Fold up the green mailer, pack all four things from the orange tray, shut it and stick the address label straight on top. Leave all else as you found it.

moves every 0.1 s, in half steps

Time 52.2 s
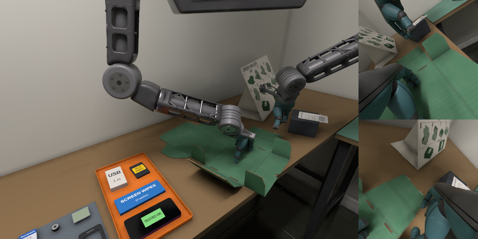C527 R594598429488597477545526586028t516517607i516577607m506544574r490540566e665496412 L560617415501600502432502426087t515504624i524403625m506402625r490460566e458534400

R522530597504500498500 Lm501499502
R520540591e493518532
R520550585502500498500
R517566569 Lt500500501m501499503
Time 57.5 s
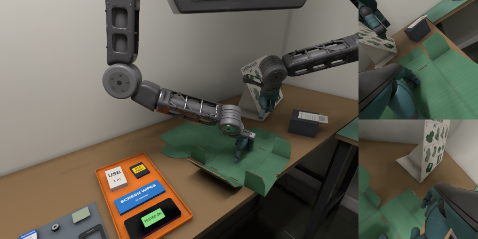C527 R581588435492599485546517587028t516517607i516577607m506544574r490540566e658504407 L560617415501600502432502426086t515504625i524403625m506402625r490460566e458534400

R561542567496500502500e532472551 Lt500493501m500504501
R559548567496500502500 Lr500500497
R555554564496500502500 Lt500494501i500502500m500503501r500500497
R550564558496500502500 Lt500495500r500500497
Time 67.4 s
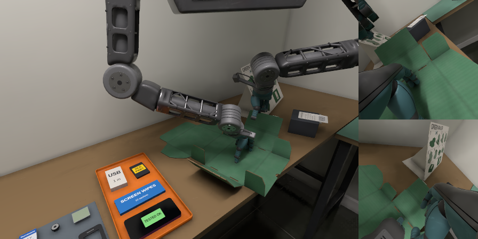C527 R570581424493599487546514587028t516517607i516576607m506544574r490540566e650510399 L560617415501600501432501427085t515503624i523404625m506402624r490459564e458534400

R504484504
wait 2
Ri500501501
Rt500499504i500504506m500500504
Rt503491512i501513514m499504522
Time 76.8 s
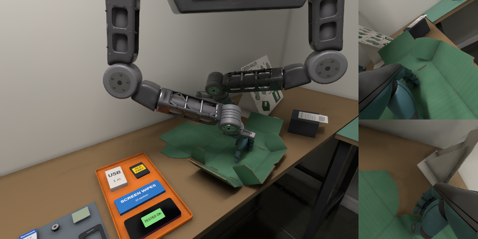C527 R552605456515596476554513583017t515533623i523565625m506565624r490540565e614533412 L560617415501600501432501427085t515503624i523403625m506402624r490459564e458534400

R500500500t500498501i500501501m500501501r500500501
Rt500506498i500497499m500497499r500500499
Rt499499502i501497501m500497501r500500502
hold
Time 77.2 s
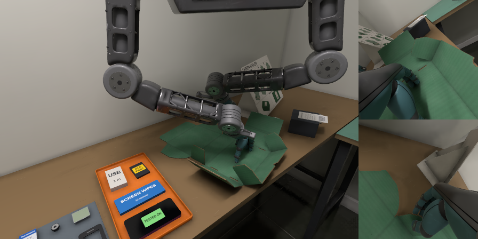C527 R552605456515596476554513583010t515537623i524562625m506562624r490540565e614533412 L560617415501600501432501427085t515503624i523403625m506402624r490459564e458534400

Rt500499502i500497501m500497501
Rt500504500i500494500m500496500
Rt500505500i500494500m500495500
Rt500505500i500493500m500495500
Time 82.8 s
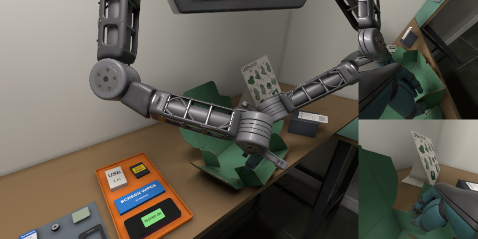C527 R568602438467588533554489583000t519541624i529555626m507551624r490543556e646514401 L551599374481596519432501427019t516467623i523433625m506433624r490460565e460529377

Lt499506502i501501501m500501501r500500501
Rt493532482i490479490 L500500498t500497500i500503500m500502500r499500500
Lt499503502i500502501m500502502r500500501
Lt499499501i500504500m500504501
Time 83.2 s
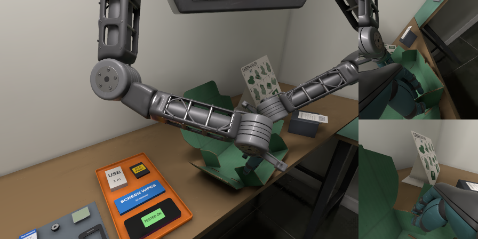C527 R568602438467588533554489583000t518542624i526555626m506552624r490543556e646514401 L551600374481596519432501427016t516467623i524435625m506436625r490460565e460529377

Rt495531483i493477489 Lt499499501i500505500m500504500
Lt500496501i500506500m500506500
Lt500496500i500505500m500505500
R502508498 Lt500495500i500505500m500505500
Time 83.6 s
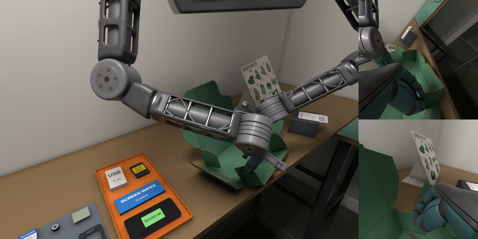C527 R568602438467588533554489583000t517542624i525555626m506552624r490543556e646514401 L551600374481596519432501427006t515464625i524442626m506443626r490460566e460529377

Lt500494500i500506500m500506500
Li500506500m500505500
Rt494531483 L496502502t501493497i499503498m500503498
L481506521490500490500t502480491i498508496m499507495r500500498
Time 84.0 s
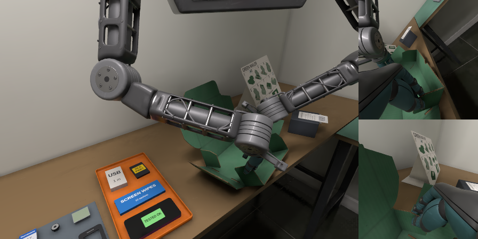C527 R568602438467588533554489583000t517542624i525555626m506552624r490543556e646514401 L551600374481596519432501427000t515462625i524446626m506447626r490460566e460529378

L466510543479498479500t504468484i496514493m499513492r500500497
L454516550475498473500t504467482i496516492m499515491r500500497
L456524544475500471500i497516492m498516490r500500497
R504512492504496494500 L460532538477500473500t505468483m498517490r500500497
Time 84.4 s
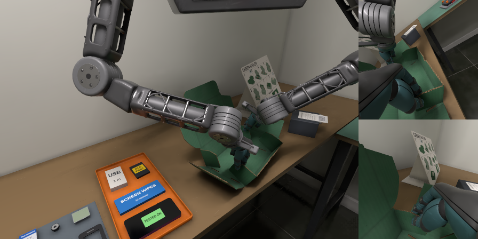C527 R568602438467588533554489583000t517542624i525555626m506552624r490543556e646514401 L545603382498600503432501427000t515458624i523447625m507446625r490459562e444527386

R509514486512494491500 L465536535481498479500r500500497
R511516482515492487500t493531483 L475528517488500490500i492513494r500500497
R509520478517492487500 L486516503
R515530477519492481500 L494508500500500500500r500499498
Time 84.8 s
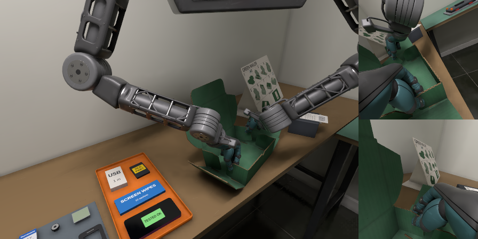C527 R570604436471586541550477584000t517542624i526556627m506552624r490543556e643515399 L541607386509599493432501427000t516459624i523447625m505446625r490459558e437525392

R517540475521494477500 Lt502475488i498512495m500513492
R509532482515496483500t492530484i492475488m500491495 Lt501491497i500505498m500505498r500500501
Lt501501500i501499500m500499500
Rt492528485 L498502502t500503500i500497500m500497500
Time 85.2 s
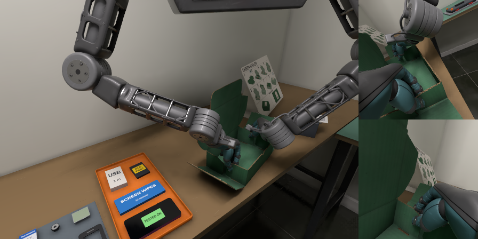C527 R572608434478584550545463581000t517543624i526558627m507552625r490543556e638518397 L541607386509599493432501426000t516460624i524447625m505446626r490459558e437525392

Ri492475488m498492495 Lt500500499i501500500m500499500
L498498500t500501500i500498500m500498500
L498490500t500506500i500494500m500494500
Rt491528485m499490495 L498460498t499511500i500490500m501491499r500501504e488494505
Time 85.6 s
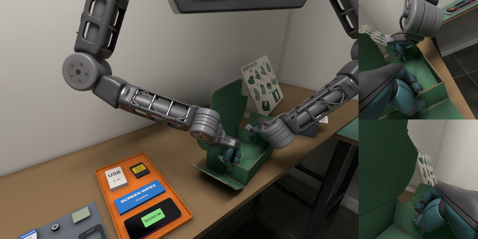C527 R572608434479584550545463581000t517543623i526558627m506552625r490543555e638518397 L541607386508599494432501426003t516462624i524444625m505443626r490459559e437525392

L494430494t499506501i500494501m501495500r500501505
L477420477502500502500t499506500i500494500m501494500r500500505
Ri492474488m500489493 L456426454502500504500t500506500i499494500m501494500r500500503
L441440437502500504500t500505500r500500502
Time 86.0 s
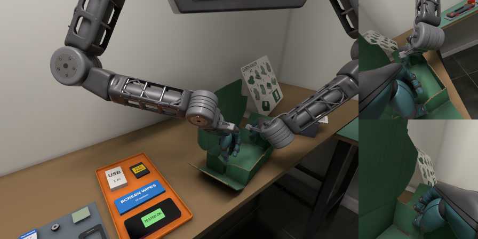C527 R572608434479584550545463581000t517543624i526558627m505552625r490543555e638518397 L536592382507600494432501426024t515473624i524434625m506433625r490460565e430521389

Ri492472487 L435454431504500504500t500505500i500495500m500496500e455460476
L431470425e459462480
L429482423504500504500t500504500i500496500m500496500e465464480
L427496421504500504500
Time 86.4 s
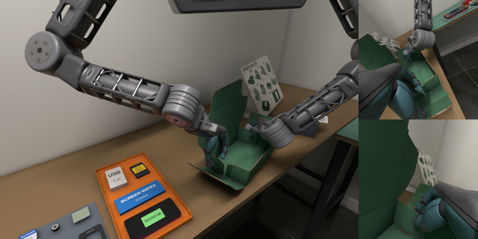C527 R572608434479584550545463581000t516543624i524558627m504552625r490543555e638518397 L522585367505600497433501426034t515478624i524428625m506428625r490460566e421512384

L431510423504500504500t500504500i500496500m500496500
L437536431504500504500
L446558442502500504500t500504500i500496500m500496500
L468582463502500504500
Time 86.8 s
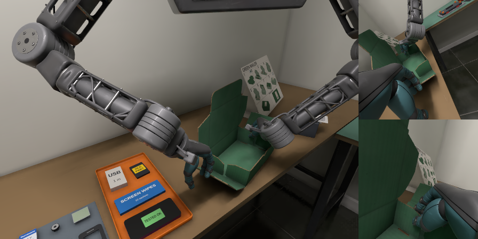C527 R572608434479584550545463581000t516543624i524558627m504552625r490543555e638518397 L509591353502600499433501426043t515482624i524424625m506424625r490460566e419509381

L487588485502500504500
L498560498t500501500
L498522500
Rt491527485i493472486m501488493
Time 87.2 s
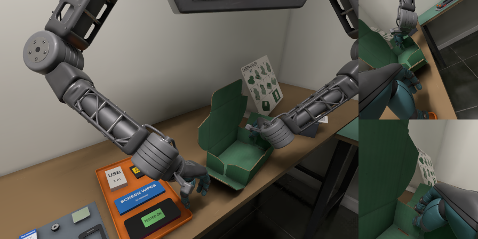C527 R572608434479584550545463581000t516543624i524558627m504552625r490543555e638518397 L508603351501600501433501426046t515484624i524422625m506422625r490460566e424513380

hold
Rm500490494
Rt491528485m498494497 L498500498
L512490509e502506506
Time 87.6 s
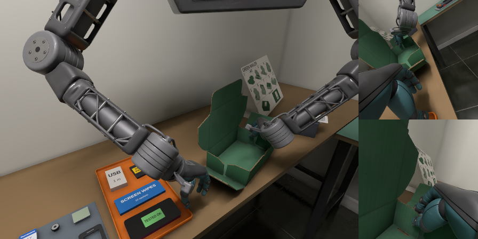C527 R572608434479584550545463581000t516543624i525557627m508552625r490543555e638518397 L508604351501600500433501426046t515484624i524422625m506422625r490460566e424513380

Rm498493496 L535472526e502506508
Ri493473487m498491495 L552452544e500504508
L556438554e498500508
Ri493472486 L557440560
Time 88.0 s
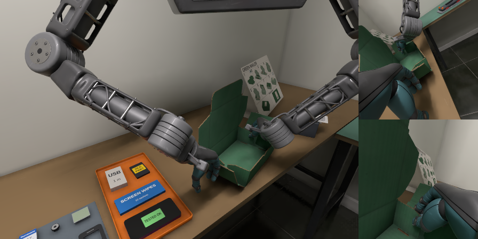C527 R572608434479584550545463581000t516543624i524557627m506553625r490543555e638518397 L517595359501600500433500426046t515484624i524422625m506422625r490460566e424514382

Rm499490494 L557450562
L555464560
L550478556
L544490548
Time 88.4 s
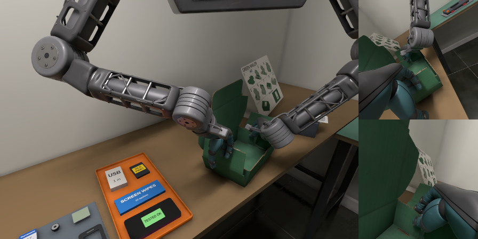C527 R572608434479584550545463581000t515543624i524557627m506552625r490543555e638518397 L527587371500600500433500426046t515484624i524422625m506422625r490460566e427516383

L536500542
L533508535
L531518533e525522517
L531526533e527524519
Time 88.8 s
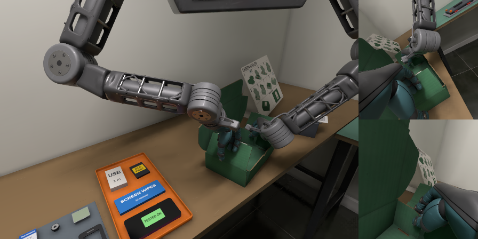C527 R572608434479584550545463581000t515543624i524557627m506552625r490543555e638518397 L535587379500600500433500426046t515484624i524422625m506423625r490460566e431520385

L534532537e531524519
L529542531506500494500t500502500i500499500m501498500e527520515
L521558521517498485500m501496500e521516513
L510560510517498485500t500499500i500498501m500498501
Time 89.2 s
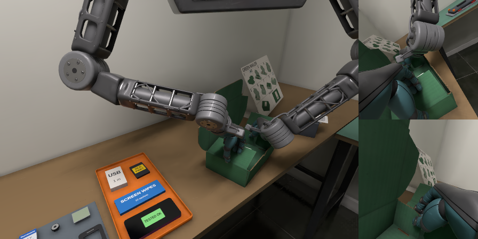C527 R572608434479584550545463581000t515543624i524557627m506552625r490543555e638518397 L542597387505600506433508426046t515485624i524424625m507423625r490460566e437525389

L504542502m500499501
L500528500t500497500i500501500m500500501
L498524498498500502500t501490499i500506499m500504499r500500499
Rt493527486 L498522500492500508500t501482497i499510499m499508499r500500497
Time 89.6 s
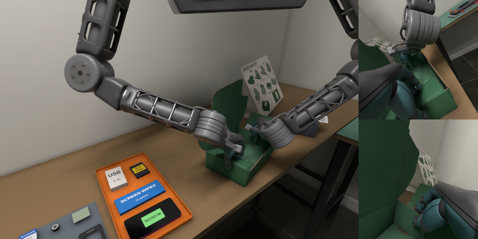C527 R572608434479584550545463581000t515543624i524557627m506552625r490543556e638518397 L543604388508599510434513426042t515481624i524425625m507424625r490460565e440526389

L498522500483500515500t501482496i499509498m499509498
R500510498494498496500 L500522500477500519500t501488498i500505499m500506499r500500497
R500506500482498489500 L500522502475500521500t501486497i500506499m500506499r500500497
R498504502475498485500 L502522504475500523500t501486498i500505500m500505500
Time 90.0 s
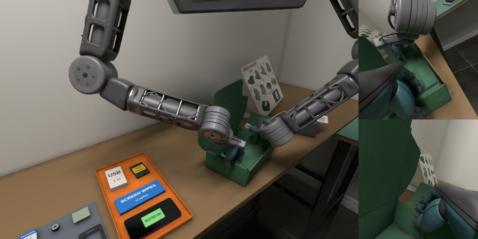C527 R572608434481587546544466583000t516543624i524557627m506552625r490543556e639518397 L542608387496600495433494426027t515474623i523432624m506431623r490460561e442527389

R498502502471498483500 L502524504475500525500t501485497i500505500m500505500r500499498
R498502502477498485500 L504524504475500525500t501483496i500506499m500505499r500499498
L504526506473500523500t501488497i500503500m500502500r500499498
R500504498494498496500 L504520504479500519500t500493499i500499501m500498501r500499498
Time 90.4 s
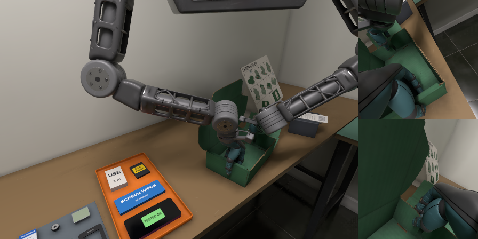C527 R572608434488594533542475587000t515542624i524557627m506552625r490543556e641516397 L542612387479595477436469429018t515471623i523438624m506437623r490459559e449530391

L502510504490500510500t500497499i500496501r500499498
Lt500498500i500499500m500499500r500500499
Lt500499500i500503499m500502499r500501501
Li500499500m500499501r500502509
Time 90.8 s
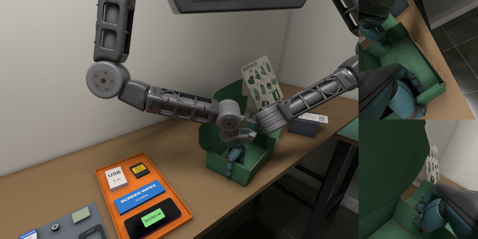C527 R572608434488594532542475588000t515542624i524557627m506552625r490543556e641516397 L542613387476593473438464431023t515473623i523435624m506434624r490458557e451531391

L498502502t501488498i500502500m500502500r500501507
L498502500t502479494i499506498m500506498r500499501
Lt502477493i499509498m500509497r500500497
Lt501481494i499508498r500500497
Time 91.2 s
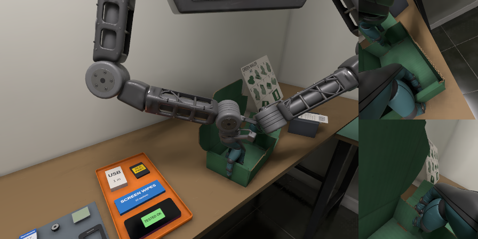C527 R572608434488594532542475588000t515542624i524557627m506552625r490543556e641516397 L541613386476593473438464431015t516467623i523438624m506438623r490459562e451531391

Lt501482493i499507498m500506498r500500497
Lt501480493
L502500506t501478491i499506498m499504499r500499497
Lt502475489i499506498m499505498
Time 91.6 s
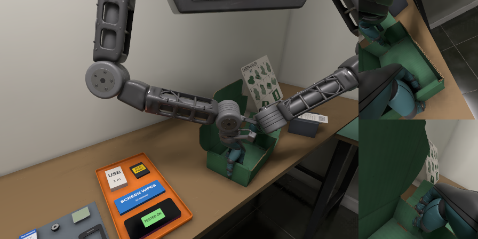C527 R572608434488594532542475587000t515542624i524557627m506552625r490543556e641516397 L541613386476593473438463431007t516464622i522443623m506443622r490459559e451531391

L500502506t502472487i499509497m499509497r500499498
Lt502472487i499510497r500499498
L500502504
L498502504t502471487i499509497
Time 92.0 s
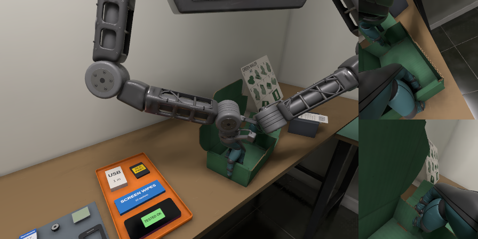C527 R572608434488594532542475587000t515542624i524557627m506552625r490543556e641516397 L541613386476593473437464431006t516464622i523444623m505443622r490457556e450531391

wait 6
Lt501473488i499508497m500508497
Lt500475489i499507497m500507497
Lt500479492i499505499m500505499
Lt499484495i500502500m500502500
L498502502500500500500t498488496i500501500m501500501e500502508
L496496500510500492500t497491497i500499500m501499501e484496503
L492490498523500481500t497494498i500498500m500498501
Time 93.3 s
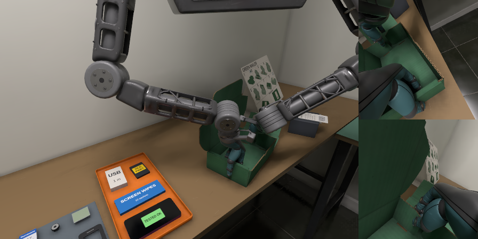C527 R572608434488594532542475588000t515542624i524557627m506552625r490543556e641516397 L541613386477594474437466430007t516465623i523443624m506443623r490457556e449530391

L490484496529500475500t497495499i500497501m500497501
L492482492529500473500t497493498m500497501
L494482492529500473500t498490497m500499500
L494486490529500473500
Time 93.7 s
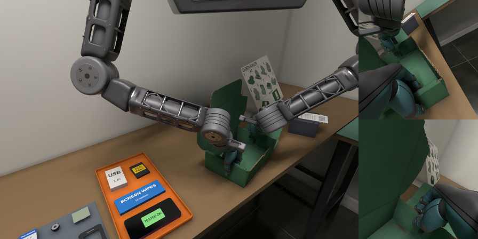C527 R572607434488594532541476588000t515542624i524556627m506552625r490543556e641516397 L541610386496600496433494426017t513471625i523438625m506438625r490457556e442527388

L496498494519498483500t501488496
R502506498 L498510496t501487496i500503499m500503499
L500514500t502485496i500505498m500505498
L498520500t503482495i499506498m500506498
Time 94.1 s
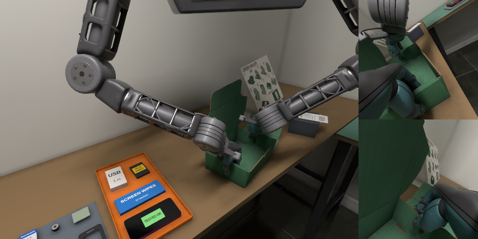C527 R572607434488594532541476588000t515542624i524556627m506552625r490543556e641516397 L541610385504600504433506426014t513469624i524440625m506439624r490456555e441526387

L498526500t503481494
L498530498500500498500t504478493i499507498m499506497
Lt505470488i499510496m499509495
Lt506467486i499510496m499509495r500500502
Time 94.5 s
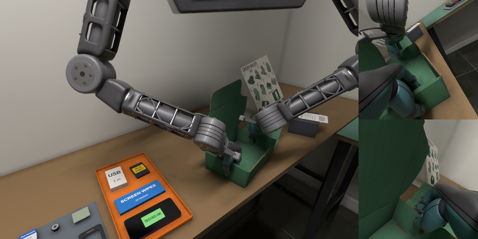C527 R572607434488594532541475588000t514542624i524556627m506552625r490543556e641516397 L541610385503600504433505426010t513470624i523445623m506445622r490457554e441526387

L496526498t506466485
Lt506466485i498507497m500506497
L496524498
hold
Rt495528486m500491495
hold
